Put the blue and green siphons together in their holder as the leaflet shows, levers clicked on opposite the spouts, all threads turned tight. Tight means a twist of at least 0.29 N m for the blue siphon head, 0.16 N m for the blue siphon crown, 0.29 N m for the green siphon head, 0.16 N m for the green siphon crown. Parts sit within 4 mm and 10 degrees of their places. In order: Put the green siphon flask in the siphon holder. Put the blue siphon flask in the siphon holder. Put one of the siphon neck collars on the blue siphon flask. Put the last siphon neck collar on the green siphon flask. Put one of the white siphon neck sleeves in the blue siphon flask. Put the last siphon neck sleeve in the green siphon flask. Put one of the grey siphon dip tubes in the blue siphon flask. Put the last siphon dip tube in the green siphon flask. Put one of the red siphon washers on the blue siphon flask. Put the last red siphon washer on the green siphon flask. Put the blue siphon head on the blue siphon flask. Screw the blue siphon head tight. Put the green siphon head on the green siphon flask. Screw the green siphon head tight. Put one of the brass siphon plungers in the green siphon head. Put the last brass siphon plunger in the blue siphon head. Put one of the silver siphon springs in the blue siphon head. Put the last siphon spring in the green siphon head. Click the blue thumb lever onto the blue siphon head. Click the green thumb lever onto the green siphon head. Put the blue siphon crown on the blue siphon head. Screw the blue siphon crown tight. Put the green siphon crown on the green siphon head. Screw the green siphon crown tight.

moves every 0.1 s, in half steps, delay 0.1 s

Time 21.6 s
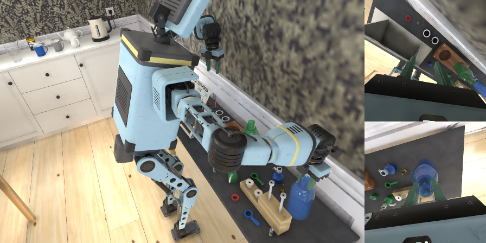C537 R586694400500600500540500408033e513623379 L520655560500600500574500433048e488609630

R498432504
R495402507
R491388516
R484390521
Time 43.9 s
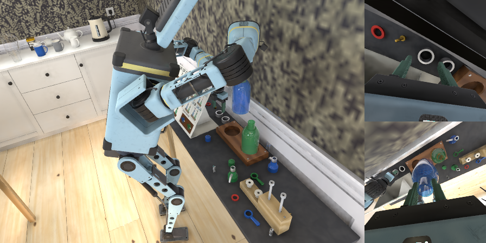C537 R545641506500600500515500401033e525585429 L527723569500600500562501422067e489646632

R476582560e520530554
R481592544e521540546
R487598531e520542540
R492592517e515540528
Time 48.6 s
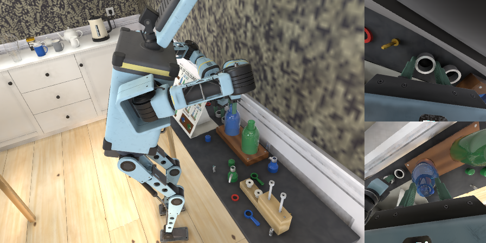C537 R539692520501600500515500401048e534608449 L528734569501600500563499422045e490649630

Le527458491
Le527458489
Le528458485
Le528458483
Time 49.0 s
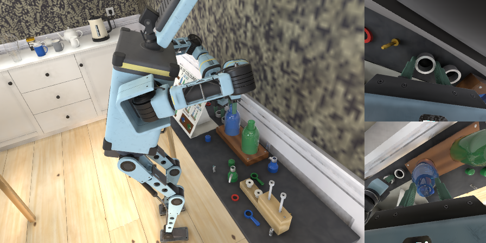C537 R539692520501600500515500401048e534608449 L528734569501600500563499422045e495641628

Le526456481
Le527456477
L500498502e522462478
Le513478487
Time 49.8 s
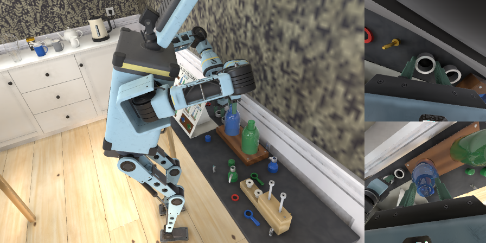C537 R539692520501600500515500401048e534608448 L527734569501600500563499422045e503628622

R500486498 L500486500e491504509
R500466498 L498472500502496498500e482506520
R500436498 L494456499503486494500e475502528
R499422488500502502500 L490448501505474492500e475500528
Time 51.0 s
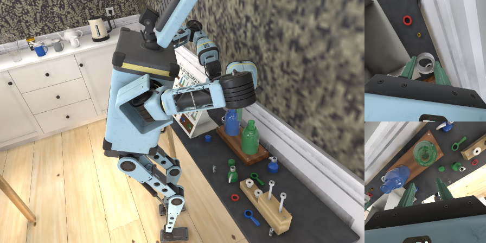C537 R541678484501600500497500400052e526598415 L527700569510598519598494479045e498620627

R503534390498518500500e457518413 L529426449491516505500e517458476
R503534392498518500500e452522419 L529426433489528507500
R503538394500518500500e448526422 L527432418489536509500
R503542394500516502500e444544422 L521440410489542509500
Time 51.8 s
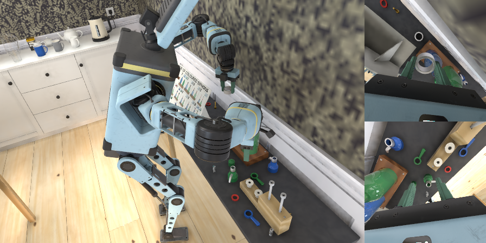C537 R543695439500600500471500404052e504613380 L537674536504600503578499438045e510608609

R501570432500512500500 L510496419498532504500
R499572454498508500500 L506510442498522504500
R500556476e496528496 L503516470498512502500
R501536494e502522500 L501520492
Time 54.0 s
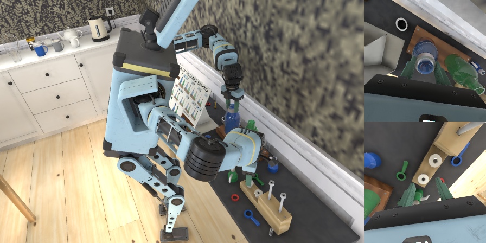C537 R543714426500600499463500407052e497625374 L539692520501600500563500422045e518618592

hold
R500502500
hold
L498504500500500500516
hold
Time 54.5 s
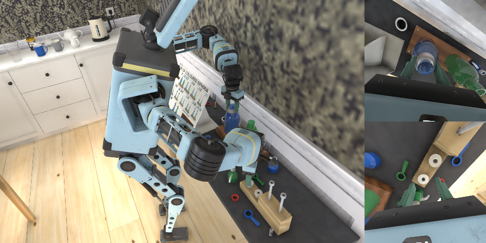C537 R543714426500600499463500407052e497625374 L539692520501600500563499422045e519619592

L500502500
hold
hold
hold
L500486500
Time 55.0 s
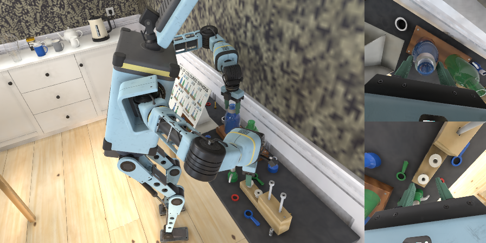C537 R543714426500600499463500407052e497625374 L539692520501600500563499422061e519619592

L500468500
L500440500
L500416502
L499400506502498498500
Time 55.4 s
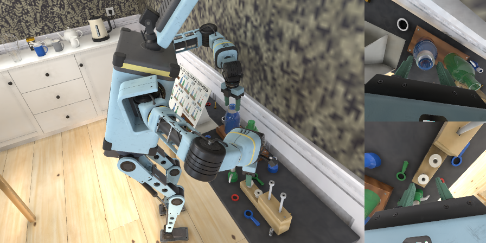C537 R543714426500600499463500407052e497625374 L539685520501600500562499422061e518616592

L498398516502494498500e485440512
L496404534502492498500e477442530
L492414554502492498500
L488448577502490498500
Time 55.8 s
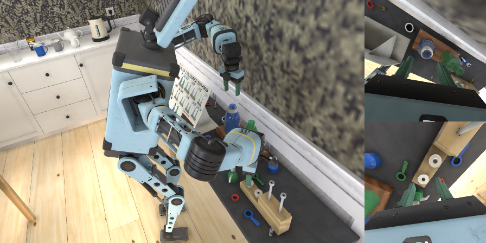C537 R543714426500600500463500407052e497624374 L539664523503600501565499424061e515603596

L486486591504490496500
L487532587504492496500
L489568571504492498500
L491590549504492498500e488538535
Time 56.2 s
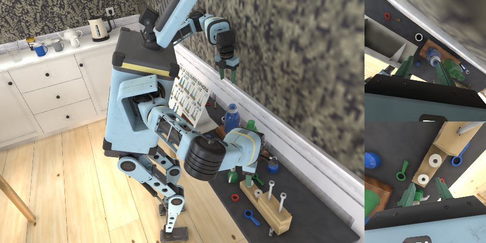C537 R543714426500600500463500407052e497624374 L536660541505600504570499429061e507602611

L494598534504492496500e496540522
L498604524502492496500e503548508
L498604520502490498500e506550505
L496606516504490498500
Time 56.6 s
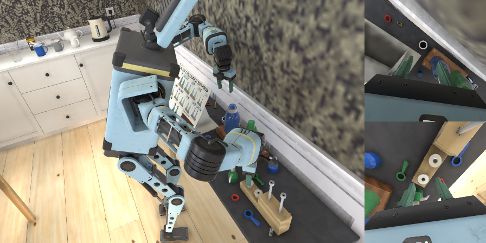C537 R543714426500600500463500407052e497625374 L535681549507600507574499433061e506611617

L499606510504492496500
L499606506502492496500
L499604506502492496500
L500594504
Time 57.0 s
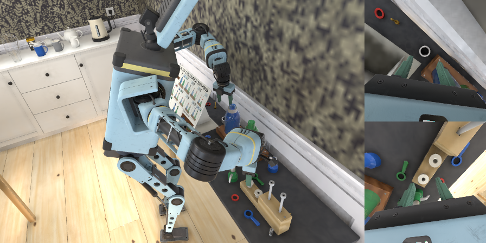C537 R543714426500600499463500407052e497625374 L534704552508599510579500438061e508624616

L500578502502498498500e506538483
L498554500
L500532500
L498518500
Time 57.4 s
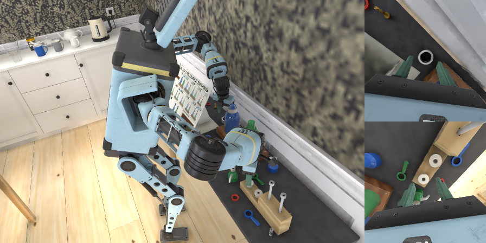C537 R543713426501600500463500407052e497624374 L534721552509599512580500441061e509633612

L500508500
hold
hold
hold
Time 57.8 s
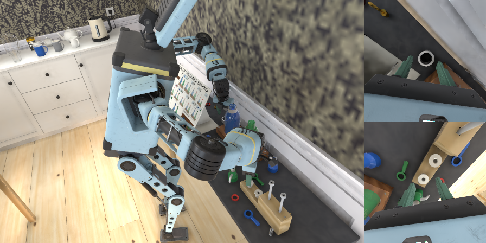C537 R543714426500600499463500407052e497624374 L534723552509599511580500441061e509634612

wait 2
L502510500
L504522498
L502536498
L502540498
L500534500
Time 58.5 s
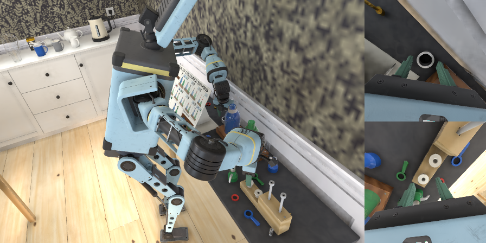C537 R543714426500600499463500407052e497624374 L535728552508599511580500441061e509637610

L500524500
L500512498
L500506500
L500502500
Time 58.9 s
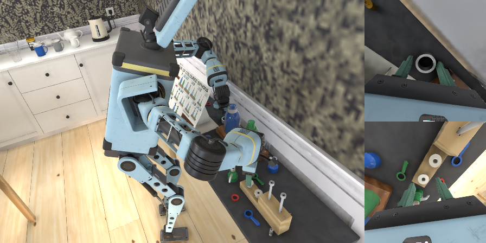C537 R543714426500600499463500407052e497624374 L535733552508599512580500441061e509640609

hold
L500500500500500500460
L500500500500500500460
L500500500500500500460
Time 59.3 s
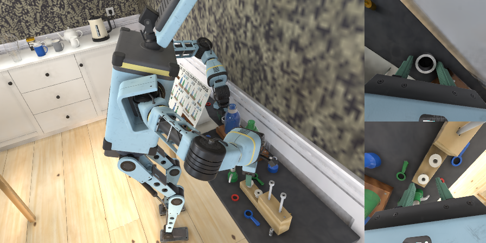C537 R543714426500600499463500407052e497624374 L535734552509599511580500441052e509641609

L500500500500500500490
L500500500500500500490
L500500500500500500490
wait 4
L500484500
L502464500
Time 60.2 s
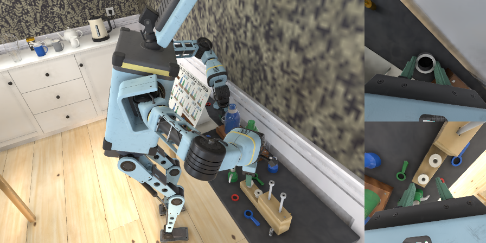C537 R543714426500600499463500407052e497624374 L535734552508599512580500441045e509641609

L502434498
L500410498
L500396496e500436516
L501392494e499432512
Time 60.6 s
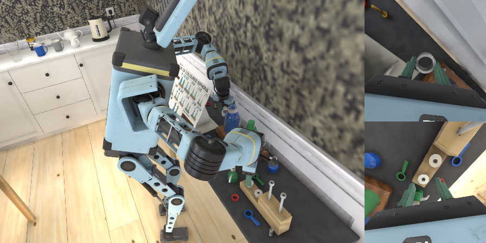C537 R543714426500600499463500407052e497624374 L535718552509599511580499440045e509633612

L503390492e497434510
L505390490e495438506
L503392486500502502500e496442500
L506388481500508500500e496440496
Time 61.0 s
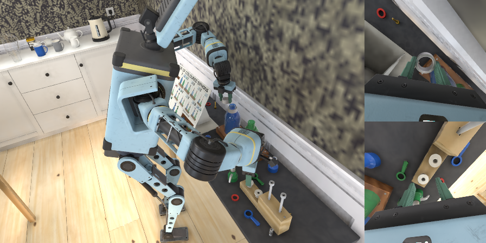C537 R543714426500600499463500407052e497625374 L536694550509599511580500440045e508620614

L508394477500526500500e497444492
L511392469500544500500e497444486
L514394461500556500500
L515402451502560500500
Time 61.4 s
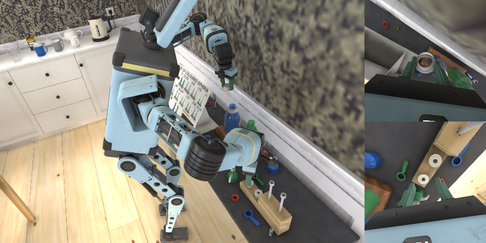C537 R543714426500600499463500407052e497625374 L537670544512599508564499423045e507607613

L519414438502560500500
L524424422500560500500
L528448408500562500500
L531476399500560500500
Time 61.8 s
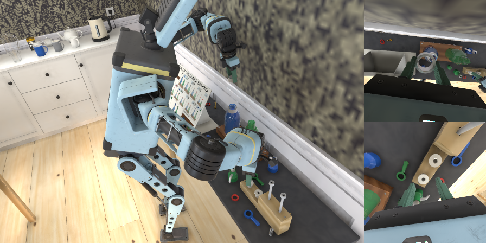C537 R543714426500600499463500407052e497624374 L542652530514599503523500403045e510599603

L531502393500562500500e531510413
L531518393500560498500e528516408
L531530395500560498500e523526410
L531538397498562498500e519532410
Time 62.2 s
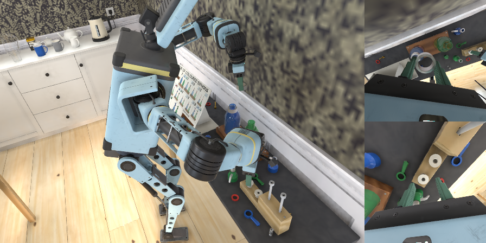C537 R543714426500600499463500407052e497625374 L548653507513599497478500402045e517600584

L528548402498562498500
L525562412500558498500
L519568436500542498500
L512572459498526498500
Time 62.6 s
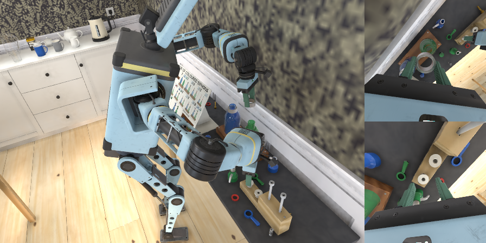C537 R543714426500600499463500407052e497625374 L554664487511599491439500421045e520609565

L508558483498512498500
L502540496500504500500
L500520500
L500510500
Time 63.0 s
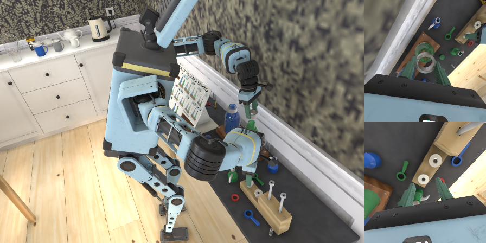C537 R543714426500600499463500407052e497625374 L555675483511599490433500426045e521616560

hold
hold
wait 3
R502514504 L500512500
R503528508 L500524500
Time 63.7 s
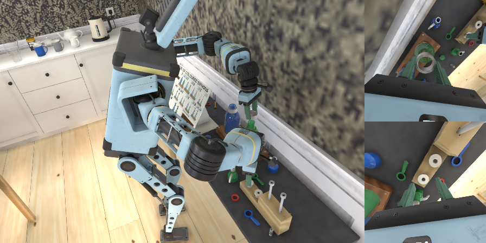C537 R543714426500600499463500407052e497625374 L555676483511599490433500426045e521617560

R501534506 L500534500
R502528502 L500534500
R500518500 L498532500
R500508502 L498528500
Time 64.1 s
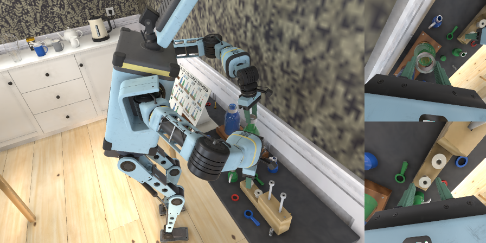C537 R544720427500600499463499407052e500627376 L555682483511599490433500426045e521620560

L500534502
L500538500
L500530500
L500520500
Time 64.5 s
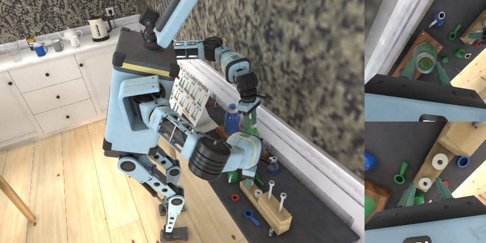C537 R544721427500600500463500407052e500627376 L555689483511599490433500426045e521624560

L500510500
hold
R500500500500500500460
R500500498500500500460
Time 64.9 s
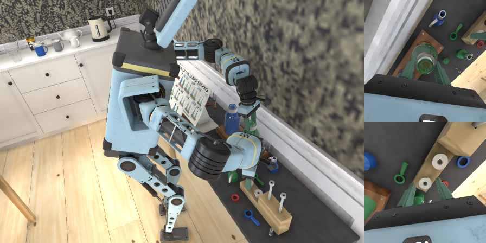C537 R544721427500600500463500407052e500627376 L555692483511599490433500426045e521625559

R500500498500500500460
R500500500500500500469
hold
hold
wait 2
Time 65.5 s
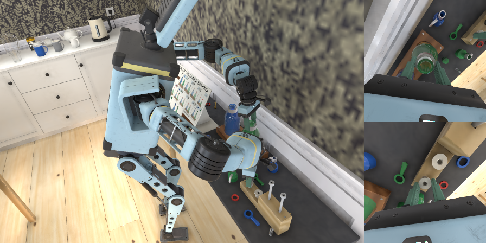C537 R544721427500600499463500407030e500627376 L555692483511599490433500426045e521626559

L500502500500500500516
hold
hold
hold
hold
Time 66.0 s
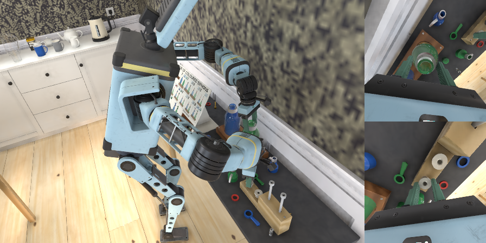C537 R544721427500600500463500407030e500627376 L555692483511599490433499426061e521626559

hold
R500486500 L500486500
R500466500 L500466500
R500436502 L500436502
R500414504 L497416506500498500500
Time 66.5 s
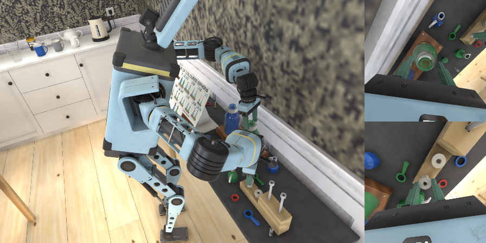C537 R544716427500600499463500407030e499626375 L555687483511599490433500426061e521624560

R500402518e489466493 L492402517502494500500
R499400532e502462502 L485404533502488502500
R501402550e519464514 L478410552502482504500
R499410564e530466523 L473422570502480504500
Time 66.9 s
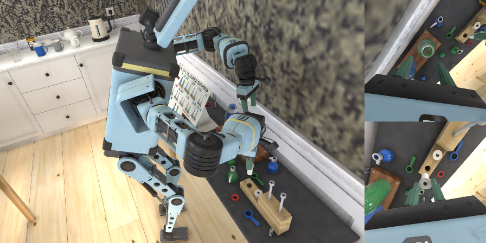C537 R543695432501600499463500407030e496620373 L553666488511599491438500422061e521613564

R498422576e541464532 L465436581502478504500
R497428584502500500500e548460543 L463444589502478504500
R495440590 L458462594504478504500
R498438596 L458464596504478504500
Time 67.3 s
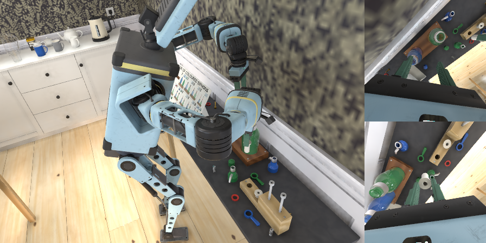C537 R542678448500600499463500407030e505612380 L545653506510599494451499413061e518604580

R498448596 L458472598501478506500e468478591
R498454598 L457478600501478506500
R495456602e550458582 L455484602502476504500
R495458602 L455490600502478504500
